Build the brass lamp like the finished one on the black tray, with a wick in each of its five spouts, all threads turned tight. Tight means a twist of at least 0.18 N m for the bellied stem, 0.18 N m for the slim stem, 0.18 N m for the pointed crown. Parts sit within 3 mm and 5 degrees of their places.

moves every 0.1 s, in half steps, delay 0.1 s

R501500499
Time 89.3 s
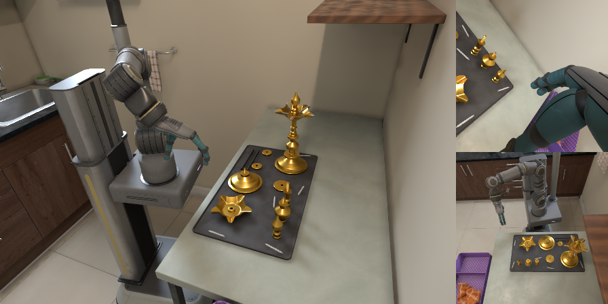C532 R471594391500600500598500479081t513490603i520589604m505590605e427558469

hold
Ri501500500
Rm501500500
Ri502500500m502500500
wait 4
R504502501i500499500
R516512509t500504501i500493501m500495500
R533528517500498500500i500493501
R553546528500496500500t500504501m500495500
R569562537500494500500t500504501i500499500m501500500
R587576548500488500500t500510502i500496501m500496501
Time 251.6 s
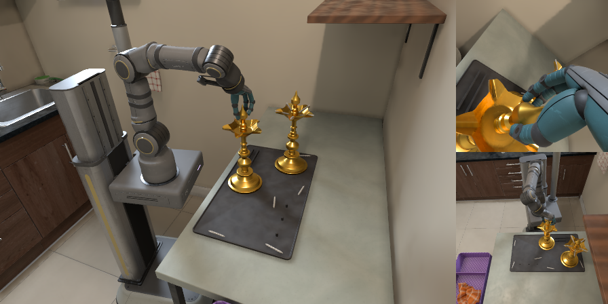C532 R507596451500600500555500584031t513518604i520561605m505561605e428558467

R500502497501424501500
hold
R499500499
hold
hold
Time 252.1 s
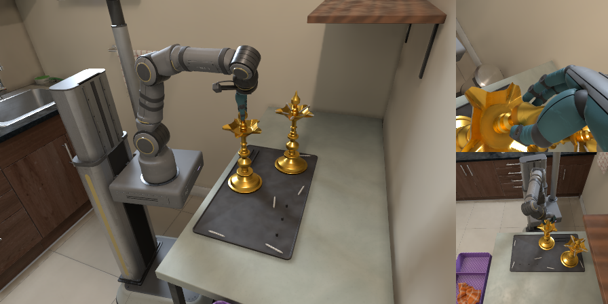C532 R507596451500600500504500600032t512517604i520561605m505561605e442560463

R501500499500504500500t500503500i500497500m501498500
R501500499499508499500t500502500i500499500m501500500
R500500497500520500500t501506499i499497499m500498500
R500500500500540500500t501510498i499496499m500497499
R500500500500574500500t501510498m500496499
R500498500500606500500t501510498i500496499m500496499
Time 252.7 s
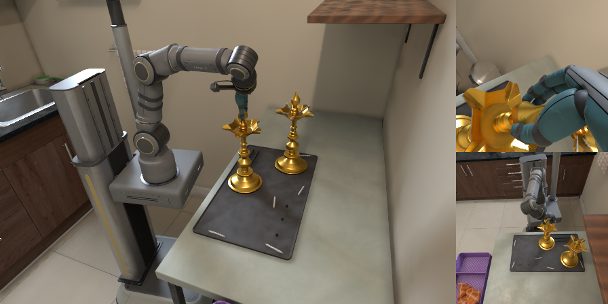C532 R507596451500600500514500599026t512520604i520558605m505559605e440559464

R500498500500630500500
R500498500501638499500i500496499e380500546
R500498500501642499500t503510498
R501498501500636497500m500497499
R501498501500612497500i499495499
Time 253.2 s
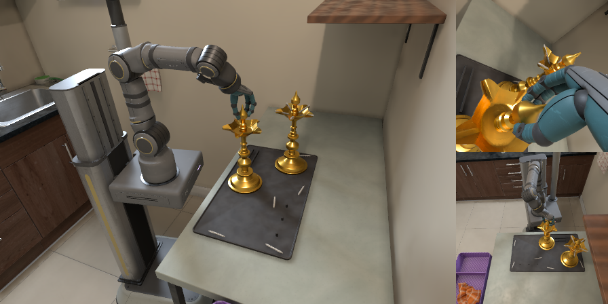C532 R507596451499600500589501545024t511522604i520558605m505558604e415559473

R501498501500582497500t504509498m500496499
R503498500501560499500
R503498500500550500500
R503498500500548500500
R501498501500552500500
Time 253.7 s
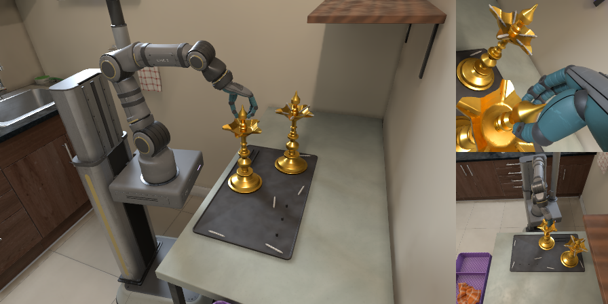C532 R507596451500600500600500491024t512521604i520558605m505557604e409561480

R501498501500576500500
R501498501500606500500
R503498500500628500500e544512574
R503498500499638499500
R503500500499642499500
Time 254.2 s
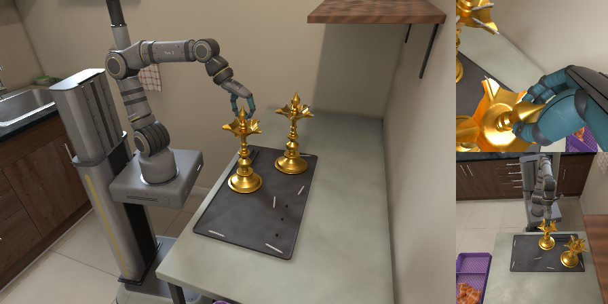C532 R507596451500600501573501431024t512522604i520558605m506558604e414563492

R503500500499642499500
R501500499499640499500e609496498
R501500499500638500500
R501498499500634500500
R500498497501630499500
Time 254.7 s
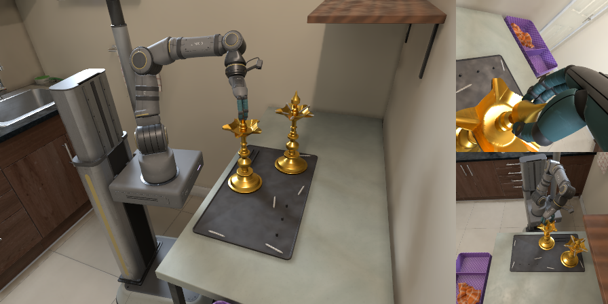C532 R507596451500600500481500402024t512522604i520558605m506558604e436563493

R501500499500600500500
hold
R500500497501522501500
R500500497
hold
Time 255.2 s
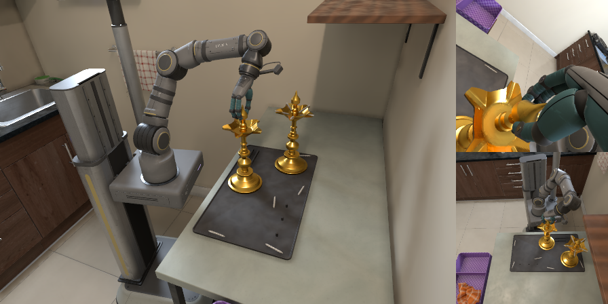C532 R507596451500600500433500426024t513522604i520558605m506557604e450567495

hold
R500498497500492500500t502506499i499496500m500498500
R500498497500476500500t500501500i500499500m500499500
R500500497500442500500t500499500i500501500m500501500e439480498
R500500497500406500500t500499500i500501500m500502500e405476505
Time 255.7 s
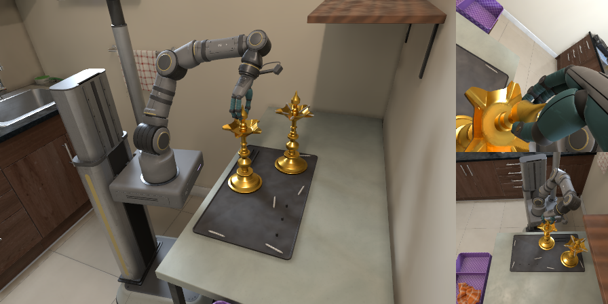C532 R507596451500600500439500421025t513521604i520558605m506557605e446566495

R501500499500380500500t500499500i500502500e383476503
R501498499500368500500i500501500
R501500499500364500500
R501500499500360500500i500499500
R501498499499356499500
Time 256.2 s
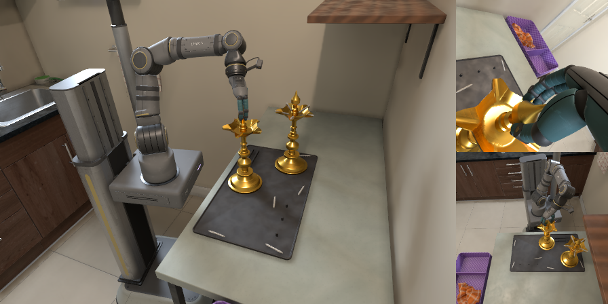C532 R507596451500600501511501401028t513519604i520560605m506559605e426563495

R501498499499354499500e417500460
R500498497499352499500
R500498497499354499500
R501498496499354499500
R503500497499354499500
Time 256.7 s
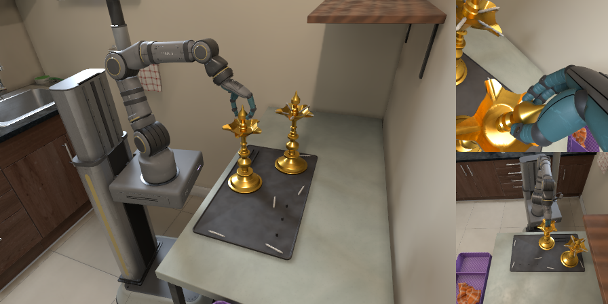C532 R507596452500600501592501461028t513519604i520559605m506560605e409562485

R503500497499352499500m500499499
R503502497499352499500
R503500497499352499500t500499500
R501500499499352499500
R500500497499352499500
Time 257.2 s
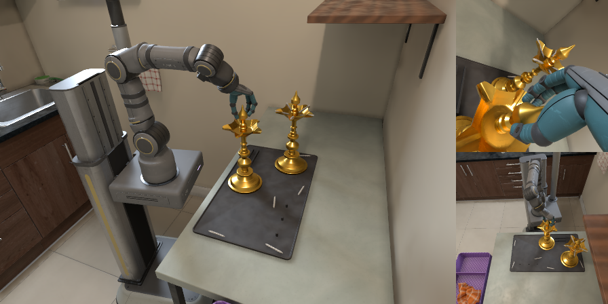C532 R507596451500600500572500569028t513519604i520559605m505559604e425558467

R500500497500352500500t499500500
R500500497500382500500m500501501
R500500497501428501500
hold
R499500499
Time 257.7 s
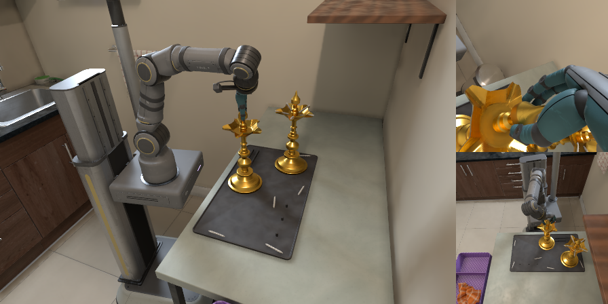C532 R507596451501600500499500600029t513518604i520559605m506560605e443560463

hold
R501500499499500501500i500501500
hold
hold
R500500500500502500500t500503500i500497500m500497500
R500500500500506500500i500499500m500499500
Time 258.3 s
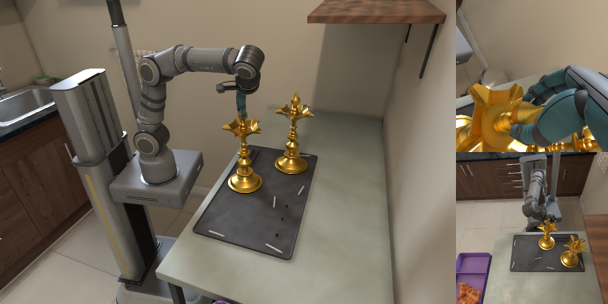C532 R507596451500600500495500600030t513518604i520560605m506560605e444561463

R500500500500520500500t501508499i500497500m500497500
R501500499500540500500t501511498i500496499m500497499
R500498500500576500500
R500498500501610499500t501511498i499495499m500495499
R500498500501632499500
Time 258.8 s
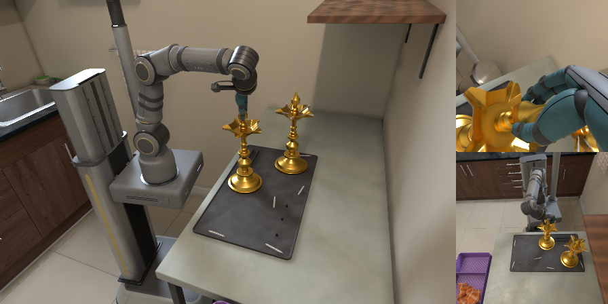C532 R507596451500600499523501597024t512521604i520557605m506557605e435558465

R500498500501642499500t502511497e374496544
R500500500501644499500t503510498m500497499
R500500500500644500500t503507498i500497499m500498499
R501498499499644499500t503505499i500498499
R501498499500644497500t503504499m500498499
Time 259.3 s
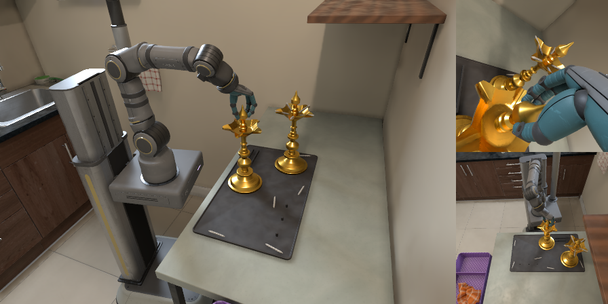C532 R507596451499600500595501531024t511522604i520557605m506558605e412559475

R503498500500644497500t503505499
R503498500500644497500t502509498i499495499m499495499e510518592
R503498500499644499500t502510498i499494499
R501500499499646499500
R501500499500646500500m500495498
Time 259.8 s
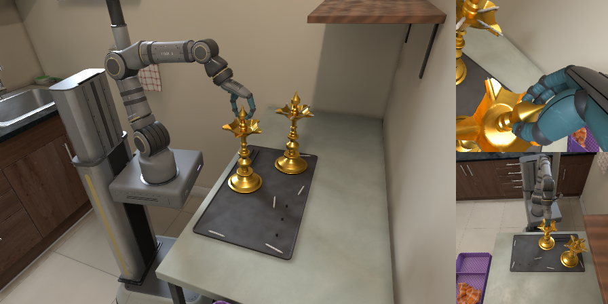C532 R507596451500600501575500434023t512522604i520558605m505558605e414563492

R503500497500644500500e598498521
R501500496500636500500t502507498
R501500496500630500500t502507499i499495499m500496499
R500498497499624499500t502507499
R500498497499622499500
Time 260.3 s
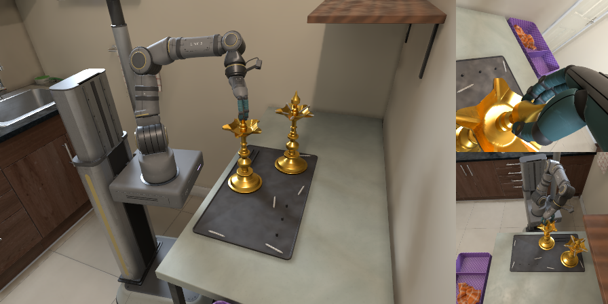C532 R507596451500600500485500401023t513521604i520557605m505557605e435562493

R500500497500608500500i499496499m500497499
R500502497501572501500t502505499i499497500m500498500
R500502497501536501500t501504499i499498500m500499500
Rt501503500
Rt501502499i500498499
